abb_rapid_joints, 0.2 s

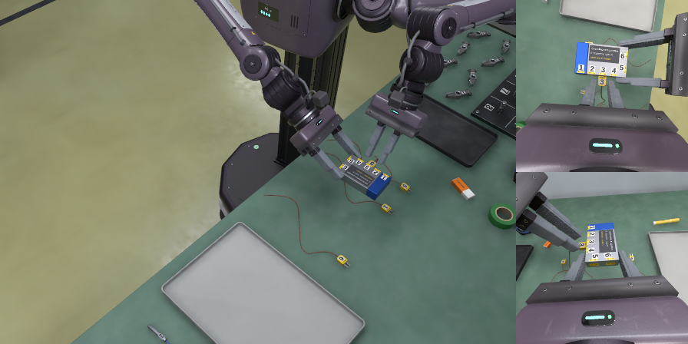R joints 116 -13 -119 78 -2 8 -58, 455 357 167, 10 85 -51, 99 -12 0, 60. L joints 52 113 -32 129 -69 15 115, 407 404 183, 49 -7 -87, -12 -99 1, 21. Torso joints 647. Camera 1217 589 1059, -55 -33 -77, -53 85 2
T_ROB_R: MoveAbsJ [116.4,-12.7,-118.6,78.3,-1.6,8.3,-58.0], vmax, fine, tool0;
T_ROB_R: g_MoveTo 59.8;
T_ROB_L: MoveAbsJ [52.4,113.3,-31.9,129.1,-68.8,15.5,115.0], vmax, fine, tool0;
T_ROB_L: g_MoveTo 20.6;
Set_torso [647.0];

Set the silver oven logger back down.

T_ROB_R: MoveAbsJ [116.3,-12.6,-118.6,78.5,-1.4,8.0,-58.1], vmax, fine, tool0;
T_ROB_R: g_MoveTo 38.8;
T_ROB_L: MoveAbsJ [51.2,117.0,-26.9,128.4,-70.1,21.9,111.7], vmax, fine, tool0;
T_ROB_L: g_MoveTo 60.6;
